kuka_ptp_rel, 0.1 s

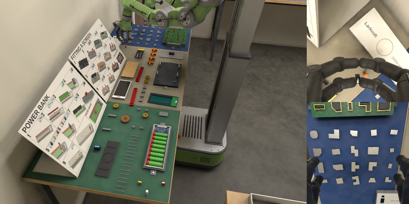R joints 21 -17 64 69 115 154 4, 447 -335 138, 0 0 -100, 0 100 0, 126, tips 18 -74 147, 18 74 147, -18 74 147, -18 -74 147. L joints -36 32 25 37 135 105 -41, 588 -102 77, 21 10 -97, 72 -69 9, 0, tips 19 8 130, 18 -5 130, -18 -9 132, -18 10 132. Torso joints 759. Base. Camera 145 1271 899, 12 -71 -69, -98 -18 1

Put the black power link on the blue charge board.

L: PTP_REL {A1 -1.37, A2 -5.85, A3 4.42, A4 3.86, A5 -2.22, A6 3.89, A7 -1.24}
